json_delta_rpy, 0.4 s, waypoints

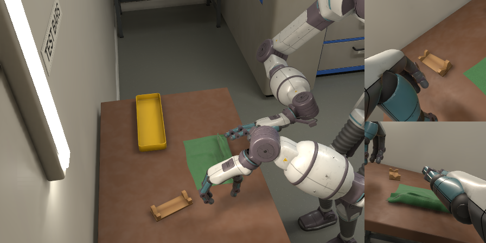R 519 13 850, 48 24 -84, 86 -29 41, 35, tips 72 128 92, 38 177 120, 7 189 126. L 741 202 911, 0 0 -100, -99 16 0, 56, tips 21 -20 154, 30 -96 154, 6 -96 155. Base. Camera 1069 928 1897, -21 -73 -65, -95 31 -4

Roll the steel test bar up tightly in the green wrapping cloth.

{"right": {"position": {"x": 0.6, "y": 25.3, "z": -56.9}, "rotation": {"roll": 0.0, "pitch": 0.2, "yaw": 0.1}, "thumb": {"thumb_x": 1.3, "thumb_y": 0.0, "thumb_z": 0.1}, "index": {"index_x": 0.1, "index_y": 0.0, "index_z": 0.0}, "middle": {"middle_x": 0.1, "middle_y": 0.0, "middle_z": -0.1}}, "left": {"position": {"x": 0.1, "y": 0.2, "z": -0.1}, "thumb": {"thumb_x": 0.2, "thumb_y": 0.3, "thumb_z": 0.0}, "index": {"index_x": 0.0, "index_y": 0.1, "index_z": 0.0}, "middle": {"middle_x": 0.1, "middle_y": -0.2, "middle_z": -0.1}}, "base": {"forward": 0.0, "left": -0.5, "turn_left": 0.0}}
